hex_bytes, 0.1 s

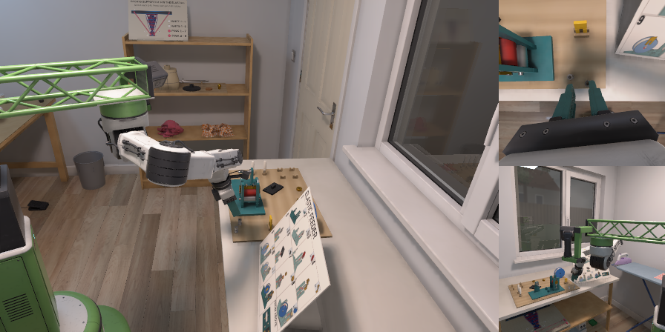R -29 753 1059, 34 93 10, 27 0 -96, 28. Base. Camera 1659, 2 47 88, 100 -3 0

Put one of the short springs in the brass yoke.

7C081286D800800800B51800800800
